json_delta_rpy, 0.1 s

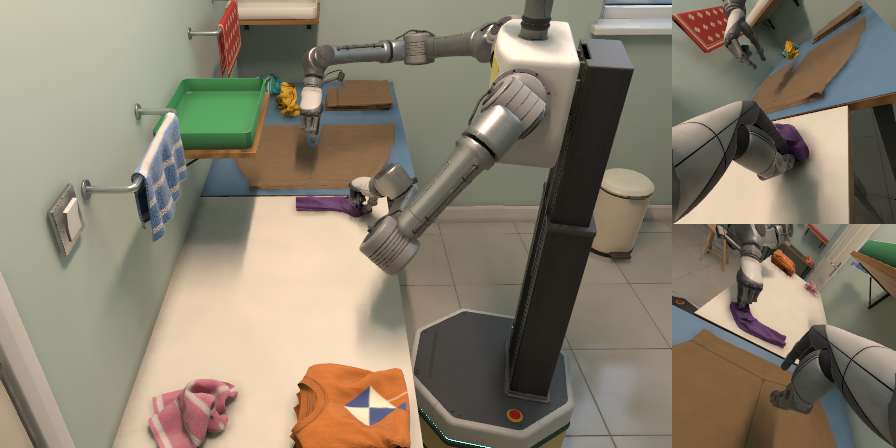R 657 -230 143, 0 1 -100, -8 100 1, 22, tips 14 24 134, 16 78 136, 7 47 80, -11 43 72. L 453 -16 22, 17 -14 -98, -75 62 -22, 0, tips 17 -42 133, 18 -59 134, 7 -49 68, -12 -47 60. Base. Camera 166 1436 984, 20 -80 -57, -97 -24 -1

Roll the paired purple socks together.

{"left": {"position": {"x": -4.4, "y": 0.7, "z": 4.2}, "rotation": {"roll": 0.8, "pitch": 0.8, "yaw": 0.0}, "grip": 0.01}}
